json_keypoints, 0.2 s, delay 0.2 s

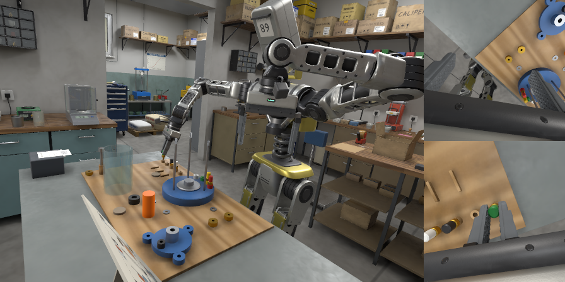R 442 -317 916, 34 0 -94, 0 -100 0, 14. L 400 350 1152, 0 0 -100, 71 -71 0, 110. Base. Camera 793 789 1301, -47 -84 -26, -88 46 9
{"right": {"points": [400.8, -317.4, 1028.9, 441.8, -299.9, 916.2, 441.9, -334.3, 916.1]}, "left": {"points": [400.4, 350.8, 1271.7, 446.2, 304.4, 1151.8, 354.4, 396.4, 1151.6]}, "base": [0.0, 0.0, 0.000]}

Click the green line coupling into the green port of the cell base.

{"right": {"points": [392.2, -280.6, 1066.3, 433.2, -269.1, 953.7, 433.7, -289.4, 953.6]}, "left": {"points": [400.3, 350.9, 1271.7, 446.1, 304.5, 1151.8, 354.3, 396.5, 1151.6]}, "base": [0.0, -0.1, 0.000]}
